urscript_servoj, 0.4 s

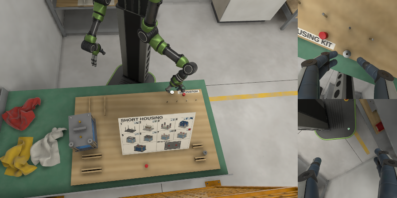R joints 1 -28 84 0 -96 -1, 128 -222 747, 0 0 -100, 100 0 0, 126, tips 0 -75 146, 12 74 147, -12 74 147. L joints 72 -14 104 38 -104 72, 221 449 909, 0 0 -100, 77 -64 0, 47, tips 0 32 145, 12 -32 147, -12 -32 146. Torso joints 802. Base. Camera 872 469 2075, -40 -11 -91, -40 91 7
servoj([0.0112, -0.4884, 1.4587, -0.0072, -1.6669, -0.0100]) # right
rq_move(0) # right
set_thumb([0.000, -0.075, 0.146]) # right
set_index([0.012, 0.074, 0.147]) # right
set_middle([-0.012, 0.074, 0.147]) # right
servoj([1.2627, -0.2458, 1.8127, 0.6590, -1.8168, 1.2630]) # left
rq_move(160) # left
set_thumb([0.000, 0.032, 0.145]) # left
set_index([0.012, -0.032, 0.147]) # left
set_middle([-0.012, -0.032, 0.146]) # left
set_torso([0.802])
set_base([0.000, 0.000, 0.0000])

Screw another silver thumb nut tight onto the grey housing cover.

servoj([1.2621, -0.2324, 1.7011, 0.6466, -1.7384, 1.2025]) # left
rq_move(191) # left
set_thumb([0.000, 0.024, 0.145]) # left
set_index([0.012, -0.024, 0.147]) # left
set_middle([-0.012, -0.024, 0.146]) # left
set_base([0.000, 0.000, -0.0001])
